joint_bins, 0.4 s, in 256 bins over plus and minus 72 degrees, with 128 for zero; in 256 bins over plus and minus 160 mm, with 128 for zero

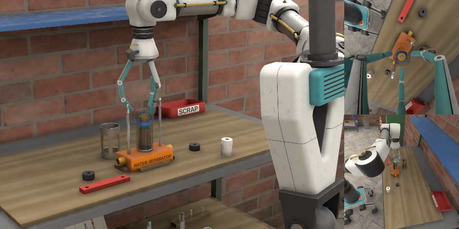R joints 116 35 -98 104 107 -90 81, 590 -105 184, 0 0 -100, 97 -22 0, 63, tips 0 -38 199, 33 19 200, -33 19 199. Torso joints 287. Base. Camera -491 1066 637, 61 -74 -29, -77 -64 -1

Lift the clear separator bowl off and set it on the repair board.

127 128 128 129 127 129 129 92 128 128 128 128 128 128 128 128 128 128 128 128 128
